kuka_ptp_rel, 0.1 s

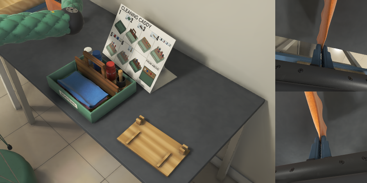R joints 73 12 -83 74 72 -89 -28, 875 100 965, 0 0 -100, 100 -3 0, 4. L joints 82 46 -97 85 85 -77 -52, 881 324 964, 1 0 -100, -100 4 -1, 4. Torso joints 804. Base. Camera -30 -1273 1929, 51 46 -72, 67 -74 0

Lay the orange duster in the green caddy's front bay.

R: PTP_REL {A1 0.12, A2 1.67, A3 0.29, A4 2.95, A5 0.29, A6 -0.76, A7 1.14}
R: GRIP(0.0)
L: PTP_REL {A1 1.01, A2 0.38, A3 -0.79, A4 2.17, A5 0.30, A6 -0.11, A7 1.75}
L: GRIP(0.0)
